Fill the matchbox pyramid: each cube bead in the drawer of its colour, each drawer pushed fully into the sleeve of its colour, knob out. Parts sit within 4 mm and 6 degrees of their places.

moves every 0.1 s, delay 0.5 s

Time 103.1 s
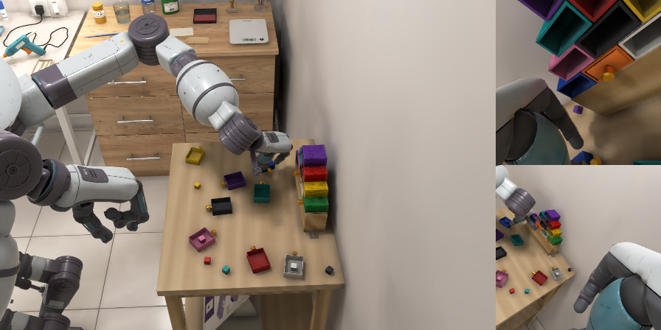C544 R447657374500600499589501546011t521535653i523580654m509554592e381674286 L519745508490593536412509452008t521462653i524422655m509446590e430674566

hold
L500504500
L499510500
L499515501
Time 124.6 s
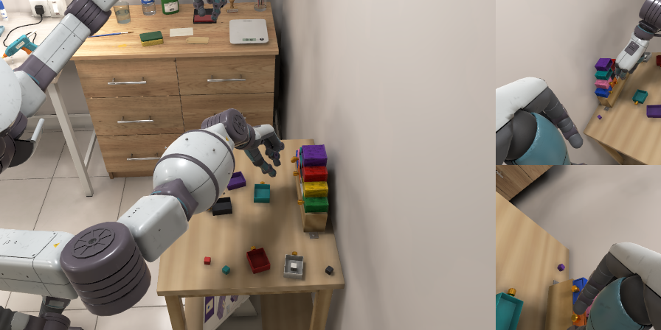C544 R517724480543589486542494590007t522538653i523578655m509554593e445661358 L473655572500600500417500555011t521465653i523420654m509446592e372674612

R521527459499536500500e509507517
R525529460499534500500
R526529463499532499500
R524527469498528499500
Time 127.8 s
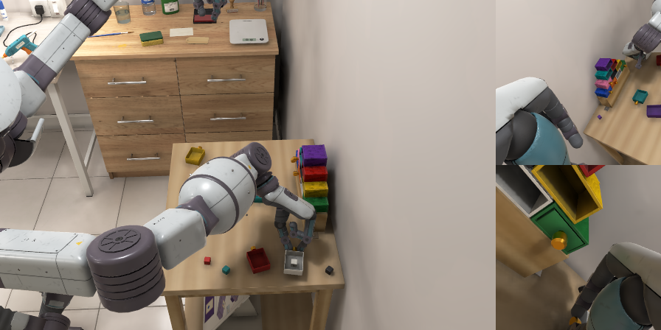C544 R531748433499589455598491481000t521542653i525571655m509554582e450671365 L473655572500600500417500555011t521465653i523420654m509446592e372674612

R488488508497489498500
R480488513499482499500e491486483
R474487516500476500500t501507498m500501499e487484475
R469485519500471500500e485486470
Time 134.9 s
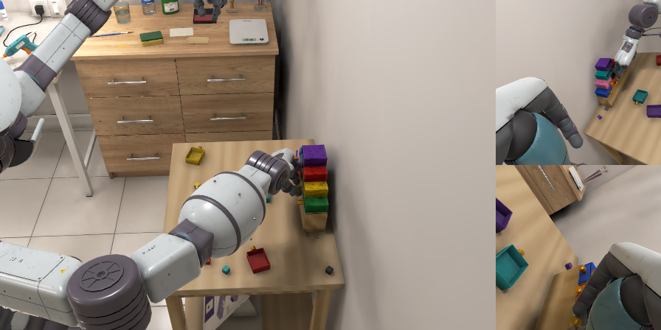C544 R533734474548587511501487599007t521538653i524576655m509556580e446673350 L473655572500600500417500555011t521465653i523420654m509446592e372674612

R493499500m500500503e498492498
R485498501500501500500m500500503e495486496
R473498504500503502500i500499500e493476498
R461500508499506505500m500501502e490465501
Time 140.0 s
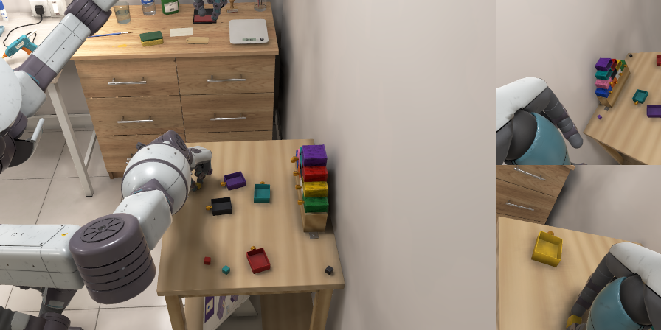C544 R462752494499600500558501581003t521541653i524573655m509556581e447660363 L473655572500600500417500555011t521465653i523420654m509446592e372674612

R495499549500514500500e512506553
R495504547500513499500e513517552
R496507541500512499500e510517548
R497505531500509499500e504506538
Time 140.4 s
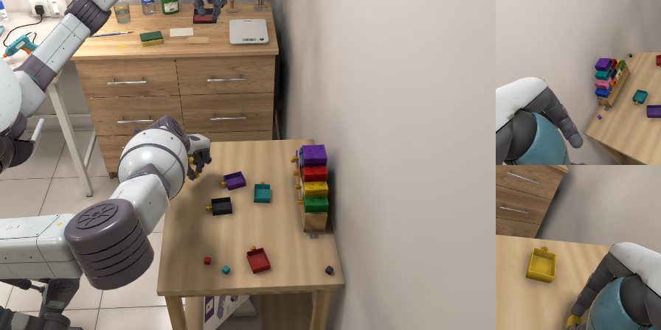C544 R461743500499600499562501578003t521541653i524573655m509556581e446655366 L473655572500600500417500555011t521465653i523420654m509446592e372674612

R497503521500506499500
R498502511
R499502504
R501501500501500500500
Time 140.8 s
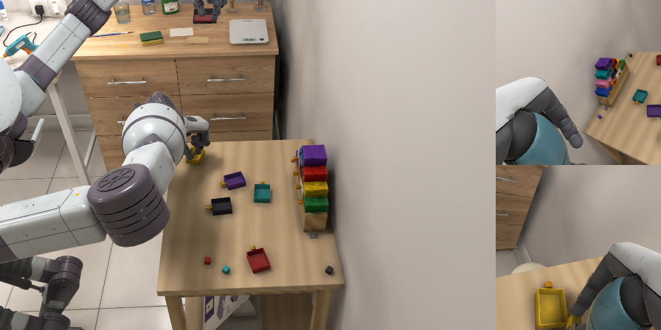C544 R459743519499600499576501565003t521541653i524573655m509556581e450656388 L473656572500600500417500555011t521465653i523420654m509446592e372674612

hold
hold
R500503500
R500507499
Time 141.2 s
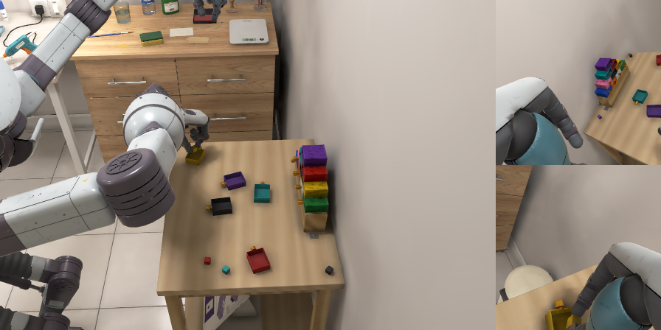C544 R458744527500600499581501559003t521541653i524573655m509556581e451658400 L473655572500600500417500555011t521465653i523420654m509446592e372674612

R500510499
R501511499500501500500t501505499i500495499
R501510500t500502500i500498500
R500508500t500499500i500501500
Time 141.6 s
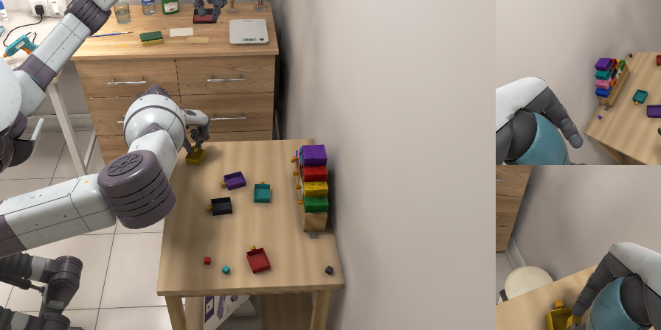C544 R458745527500600500581500559003t521541653i524573655m509556581e451658400 L473655572500600500417500555011t521465653i523420654m509446592e372674612

hold
Rt500499500
R500500500t500499500i500501500
Rt500497500i500503500
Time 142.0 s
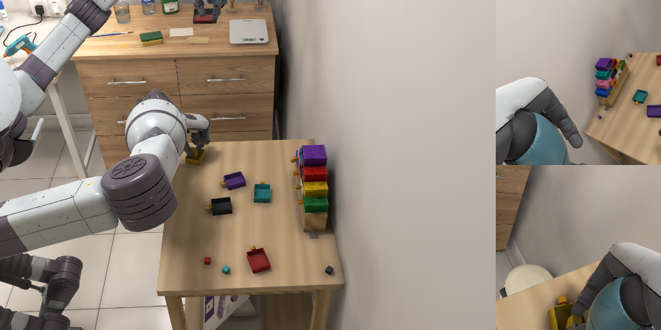C544 R458749527500600500581501558003t521541653i524573656m509556581e451661400 L473655572500600500417500555011t521465653i523420654m509446592e372674612

Rt500496500i499504500
hold
hold
Rt500496500i500504500
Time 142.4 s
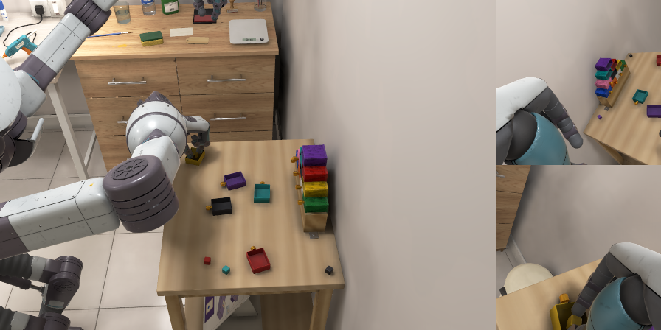C544 R458750527500600500581500558006t521539654i524574656m509556581e452662400 L473655572500600500417500555011t521465653i523420654m509446592e372674612

hold
Rt500495500i500505500
Rt500500501i500501500m500499512
R500501500500501500500t500503501i500498501
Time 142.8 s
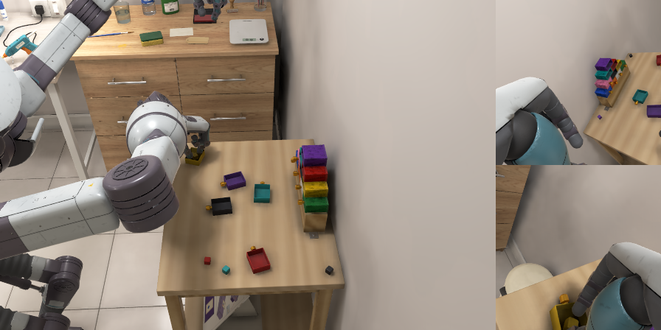C544 R458750527500600500581500558007t521538653i524575655m509556581e452662400 L473655572500600500417500555011t521465653i523420654m509446592e372674612

R499502500500502500500e499497503
R499502499500503500500t500505500i500496500
R499500499500503500500t500503499i500498499
R499500500t500503499i500498499m500500498
R500500500500499499500
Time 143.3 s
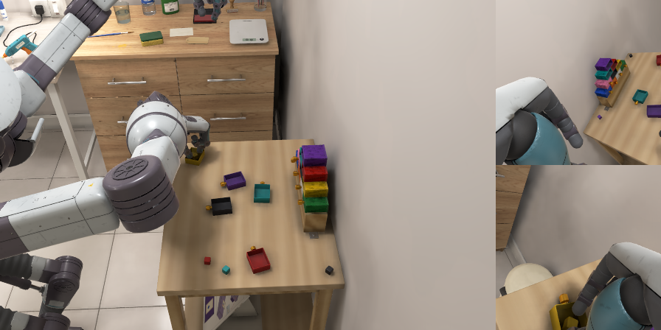C544 R458750527500600500581500558007t522538653i524576654m509555583e452662400 L473655572500600500417500555011t521465653i523420654m509446592e372674612

R500500500500490499500m500499497
R500500500499480500500
R500500500500470501500e502507478
R501500499500463501500e500501477
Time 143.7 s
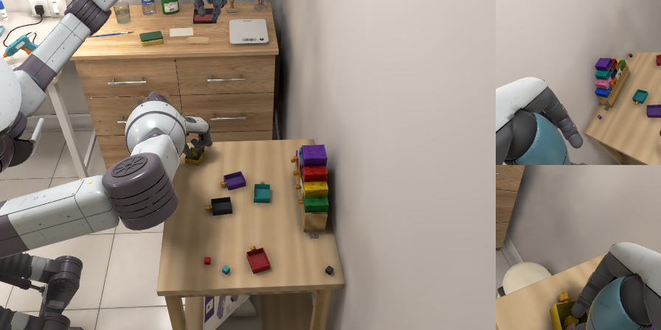C544 R458751526500600500584501555002t522542653i524573655m509555593e452661401 L473655572500600500417500555011t521465653i523420654m509446592e372674612

R501499499501465500500e499499484
R501499500501472500500
R501500501501484501500
R501500500501494501500
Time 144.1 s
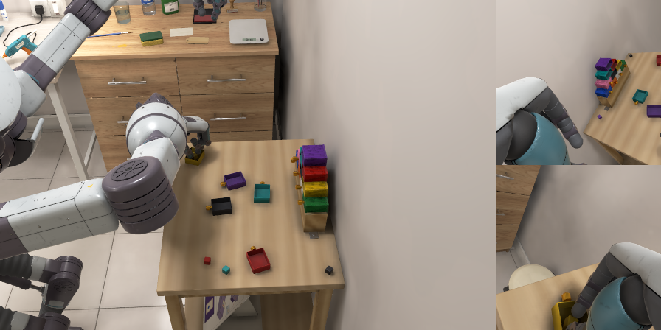C544 R458751527501600499575500566000t522543653i524572654m509554590e452663398 L473655572500600500417500555011t521465653i523420654m509446592e372674612

R500500500
hold
hold
R501500500500498500500
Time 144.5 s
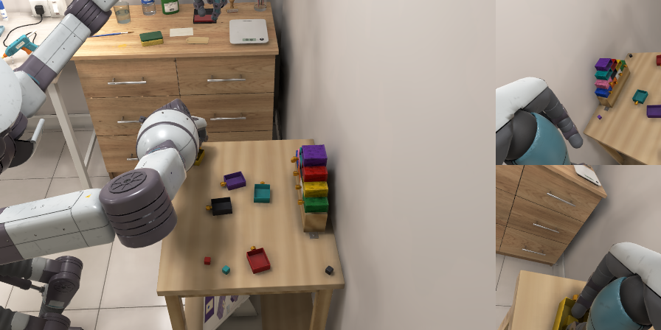C544 R458751526501600499536501593000t522543653i524572654m509554589e452663392 L473655572500600500417500555011t521465653i523420654m509446592e372675612

R502500499500496500500
Re500500500
hold
hold
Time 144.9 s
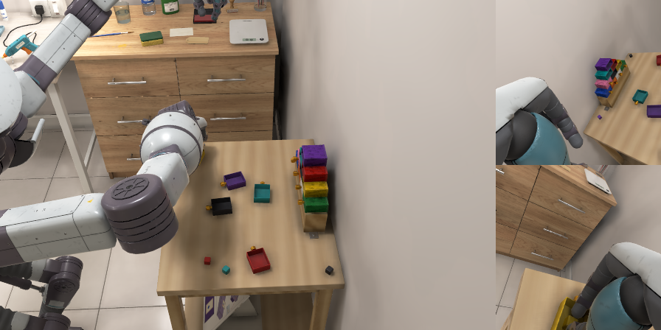C544 R458751526500600499531500595000t522543653i524572654m509554589e453665391 L473655572500600500417500555011t521465653i523420654m509446592e372675612

hold
Rt500499501i500501501m500501504
Ri500502501m500500503 Lt500498500
R500494500 L499503498500502499500i500499500
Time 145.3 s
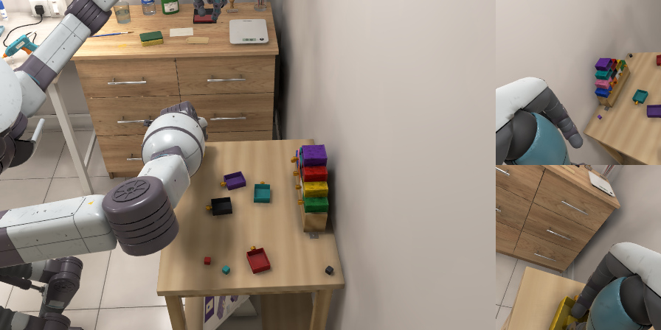C544 R458751526500600499528501596000t522543653i524572654m509554589e453666390 L473655572500600500417500555011t521465653i523420654m509446592e372674612

R500485499t500499500m500500501 L499507497501506499500t501495499i501503500
R499476490500501500500t500496500i499504500 L498514495501512499500t500499500i500500501
R498470477500503500500t500493500i499507500e491478476 L497521492502519498500
R497468463500506500500e487474463 L495530488502526497500t500495499i500504499m500500499
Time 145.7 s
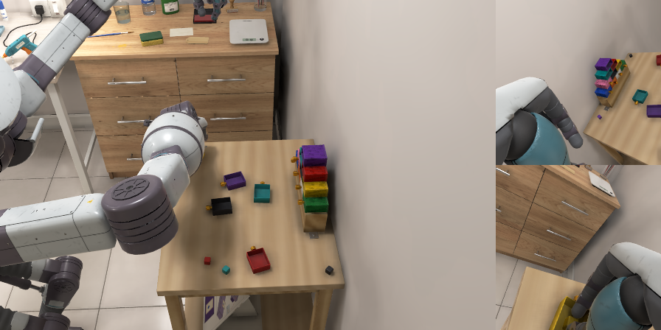C544 R458751526500600499528501596000t522543653i524572654m509554589e453665390 L473655572500600500417500555011t521465653i523420654m509446592e372674612

R495468453500507500500e484477453 L494535485502531496500t500501500i500502500m500500501
R495470448499507501500e482481449 L494538485501534495500t500501500i500501500
R495471448499508501500e484495447 L494540485500535495500
R495470448499508501500e483501446 L494540486500536495500
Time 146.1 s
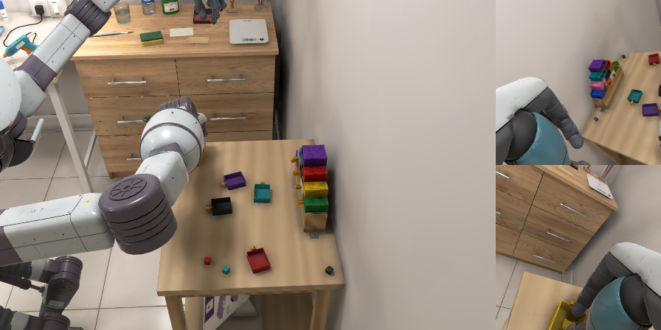C544 R458745525500600500528500596003t522541653i524575655m509554593e452663388 L473658571501600501422500562007t521461653i524421655m509446592e371676612

R495472447499508501500e482506447 L494541486500536496500
R495470447499508500500e480508448 L494540485499536496500
R495471448499508501500e478507452 L494540485498536496500
R495471448499508501500e478513453 L495540486497536496500
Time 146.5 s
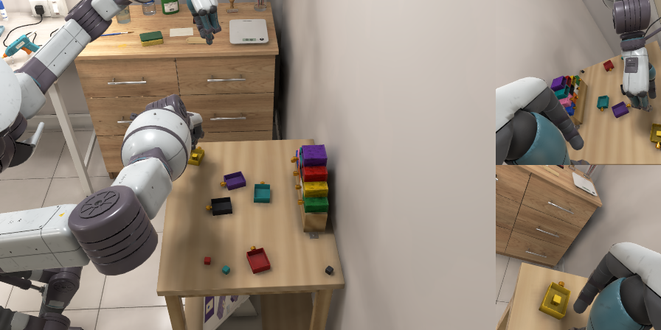C544 R457732506500600500537500593011t522536653i523580655m509554593e446653369 L471673565509600502455502589006t521461653i523422655m509446593e370682614

R495470448499508501500 L495540487497535497500
R496471447499508501500e474513457 L495541486497535497500e517511493
R495470447499508501500e472513459 L495541486496536497500e520511491
R496471447499508501500e469508461 L496540486496536498500e522513490
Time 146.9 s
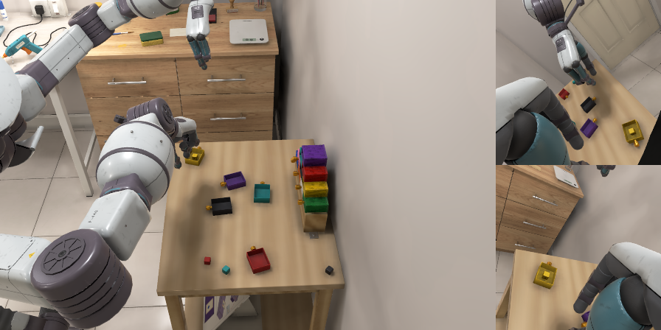C544 R455719484501600500548500588011t522535654i523580655m509554593e438655346 L468689559516599496506503600007t521462653i523422655m509446593e372688614

R495471448499508500500e471512465 L497540486496535499500e525514488
R496472452499507500500e474513470 L497537488496532499500e523513488
R496476457499506501500e474507474 L497534488496529500500e519501490
R496477460499506501500 L498531488497528500500e516482491
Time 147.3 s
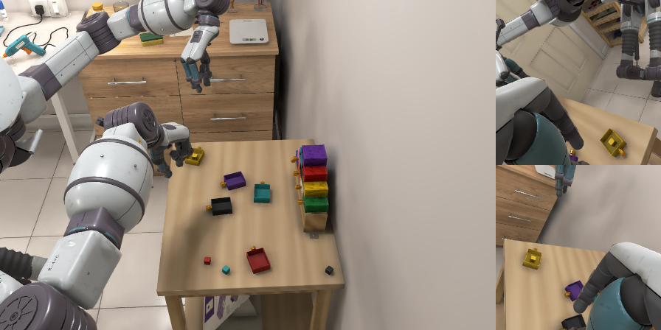C544 R454708465500600500557500582012t522535654i523580655m509554593e428659326 L467704554518597484549505587007t521462653i523422655m509446593e377693612

R496477459499506501500e477509479 L498530489497528500500e516469490
R496476457499507501500e479513481 L498529489496527500500e518465486
R497475454500507501500e474509480 L498528490497525501500e519469485
R496472451500508500500e471507480 L498526491498523501500e519476485
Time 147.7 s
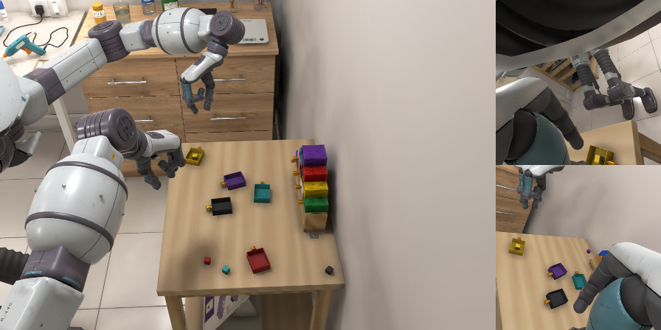C544 R452694441501600500567500574012t522535654i523580655m509554593e415665310 L464723547508595469589507546007t521462653i523422655m509446593e386699608

R495470449499508500500e474510482 L498519493498517500500e514484487
R495470448499508500500 L499512495499511500500e509489492
R495470448499508500500 L500506498500505500500
R495470448499508501500 L500502499500502500500
